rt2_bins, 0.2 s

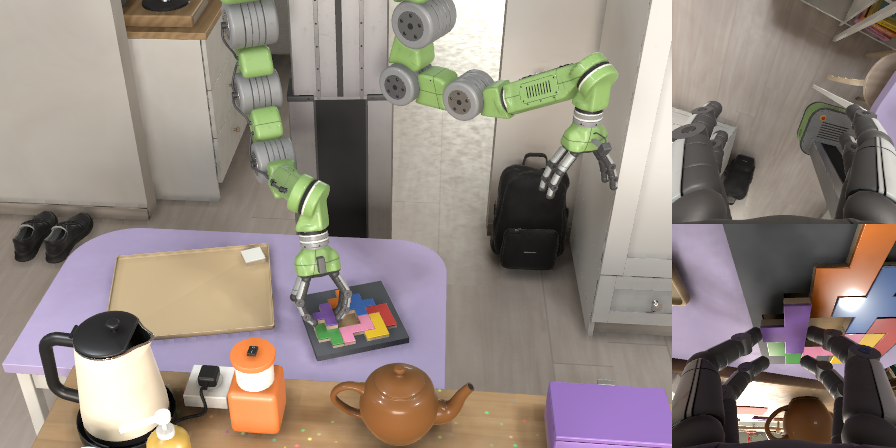R 590 -27 45, 39 11 -91, -28 96 -1, 44, tips 18 -29 146, 18 31 147, -18 26 146, -18 -25 146. L 348 527 204, 8 -1 -100, 25 -97 2, 126, tips 18 74 147, 18 -74 147, -18 -74 147, -18 74 147. Base. Camera 1948 56 1219, -82 -3 -57, -2 100 -3

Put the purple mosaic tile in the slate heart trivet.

0 128 128 127 128 128 128 196 128 128 128 128 128 128 128 128 128 128 128 128 128 128 128 128 128 128 0 128 128 128 128 128 128 128 128 128 128 128 128 128 128 128
